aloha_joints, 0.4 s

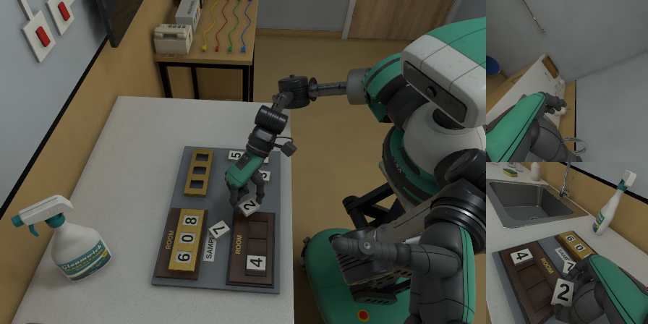R joints 73 34 -52 110 59 -80 52, 523 -6 73, -11 31 -95, 96 28 -2, 25, tips 15 19 124, 15 74 125, 6 45 63, -10 42 56, -22 42 51. L joints 88 0 13 112 -34 -98 90, 514 400 497, 100 -1 8, -3 -95 30, 96, tips 15 12 123, 21 -106 124, 4 -106 125, -13 -107 122, -28 -104 102. Torso joints 206. Base. Camera 641 479 823, -14 -63 -76, -98 21 0
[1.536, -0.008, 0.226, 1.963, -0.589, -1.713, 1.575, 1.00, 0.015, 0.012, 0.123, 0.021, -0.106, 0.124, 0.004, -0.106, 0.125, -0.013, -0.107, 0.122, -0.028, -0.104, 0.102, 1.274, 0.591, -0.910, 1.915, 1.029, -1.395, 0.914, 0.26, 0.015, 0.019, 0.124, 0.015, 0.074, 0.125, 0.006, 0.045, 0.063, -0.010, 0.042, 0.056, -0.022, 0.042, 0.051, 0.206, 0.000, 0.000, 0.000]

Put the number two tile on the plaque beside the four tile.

[1.535, -0.008, 0.227, 1.964, -0.588, -1.713, 1.574, 1.00, 0.015, 0.012, 0.123, 0.021, -0.106, 0.124, 0.004, -0.106, 0.125, -0.013, -0.107, 0.122, -0.028, -0.104, 0.102, 1.367, 0.317, -1.078, 1.878, 0.657, -1.702, 1.558, 0.10, 0.016, 0.029, 0.122, 0.016, 0.063, 0.123, 0.007, 0.045, 0.063, -0.011, 0.042, 0.056, -0.021, 0.042, 0.051, 0.206, 0.000, 0.000, 0.000]
